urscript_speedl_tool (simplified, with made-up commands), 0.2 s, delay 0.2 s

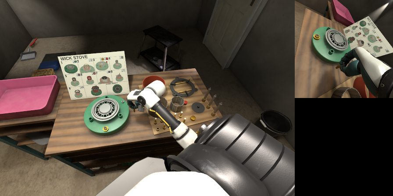R -76 637 439, -6 100 4, -90 -7 44, 0, tips 15 40 123, 24 54 125, 6 55 124, -10 43 56, -22 42 51. Base. Head -39 52. Camera 775, 0 79 62, 100 0 0

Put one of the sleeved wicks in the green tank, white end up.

speedl(in_tool([0.020, 0.250, -0.028, 0.07, 0.05, 0.02]), a=5)
rq_move(255)
set_thumb([0.000, 0.000, 0.000])
set_index([0.000, 0.000, 0.000])
set_middle([0.000, 0.000, 0.000])
set_ring([0.000, 0.000, 0.000])
set_little([0.000, 0.000, 0.000])
set_base([0.000, 0.000, 0.00])
set_head([0.00, 0.00])
